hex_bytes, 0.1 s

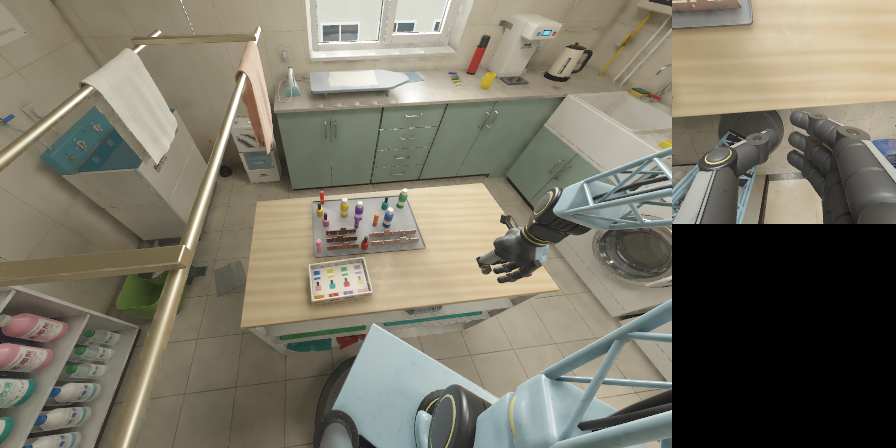R 487 641 304, 1 100 0, 100 -1 -1, 12, tips 0 -19 176, 30 16 178, 0 16 178, -30 16 178. Base. Head 31 53. Camera 875, 0 80 60, 100 0 0

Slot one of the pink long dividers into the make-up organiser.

8A872C81C8077FE974EB9800800800800800800800800800800800800800800800800800
